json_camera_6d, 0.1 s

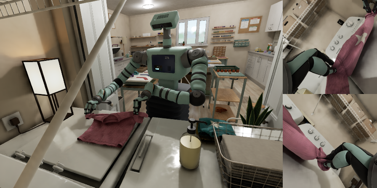R -332 127 850, -20 90 -39, -25 -43 -87, 0, tips 13 31 106, 18 41 105, 6 42 106. L -30 107 791, -17 96 -23, 53 28 80, 0, tips 13 -30 105, 19 -44 106, 2 -40 106. Base. Camera 470, -6 -93 -35
{"right": {"position": [-0.332, 0.127, 0.850], "rotation": [0.947, 0.074, -0.312, -0.252, -0.431, -0.866], "gripper": 0.000, "thumb": [0.013, 0.031, 0.106], "index": [0.018, 0.041, 0.105], "middle": [0.006, 0.042, 0.106]}, "left": {"position": [-0.030, 0.107, 0.791], "rotation": [-0.832, -0.012, 0.554, 0.529, 0.283, 0.800], "gripper": 0.000, "thumb": [0.013, -0.030, 0.105], "index": [0.019, -0.044, 0.106], "middle": [0.002, -0.040, 0.106]}, "base": [0.000, 0.000, 0.000]}

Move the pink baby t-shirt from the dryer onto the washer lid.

{"right": {"position": [-0.328, 0.128, 0.863], "rotation": [0.947, 0.074, -0.312, -0.254, -0.422, -0.871], "gripper": 0.000, "thumb": [0.016, 0.060, 0.092], "index": [0.015, 0.022, 0.096], "middle": [0.004, 0.032, 0.101]}, "left": {"position": [-0.026, 0.112, 0.807], "rotation": [-0.831, -0.010, 0.556, 0.532, 0.277, 0.800], "gripper": 0.000, "thumb": [0.015, -0.058, 0.092], "index": [0.015, -0.026, 0.098], "middle": [0.004, -0.032, 0.101]}, "base": [0.000, 0.000, 0.001]}
